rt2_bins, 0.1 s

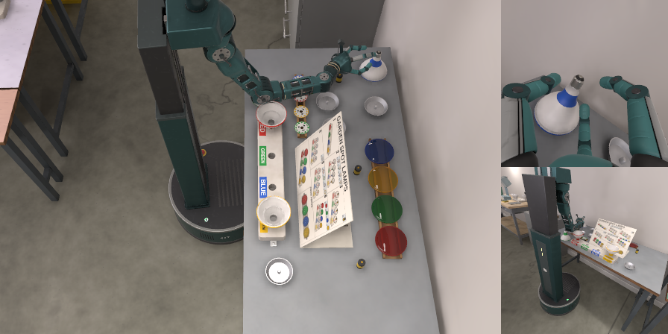R 692 175 123, 98 20 -5, 20 -98 0, 64, tips 0 -50 152, 32 18 155, -29 17 153. Base. Camera 99 -1148 1741, 3 47 -88, 99 -11 -3

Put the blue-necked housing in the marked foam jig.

0 135 129 124 128 128 128 163 128 128 128 126 127 128 128 128 128 128 128 128
